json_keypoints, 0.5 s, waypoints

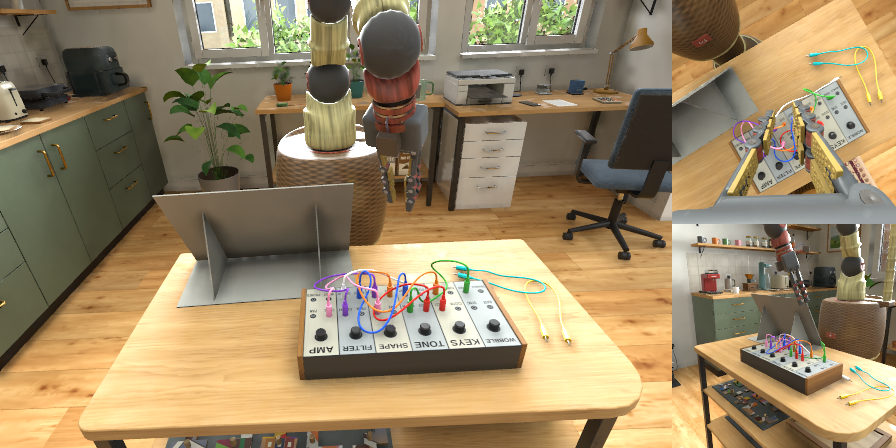R 567 123 284, -33 16 -93, 46 89 -1, 26. Base. Camera 1210 -8 576, -88 1 -48, 3 100 -4
{"arm": {"points": [606.7, 104.4, 395.2, 556.1, 103.2, 284.1, 577.2, 143.7, 283.4]}, "base": [0.0, 0.0, 0.000]}

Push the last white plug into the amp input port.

{"arm": {"points": [575.9, 234.1, 392.7, 559.6, 203.7, 275.5, 544.2, 246.6, 275.4]}, "base": [0.0, 0.1, 0.000]}
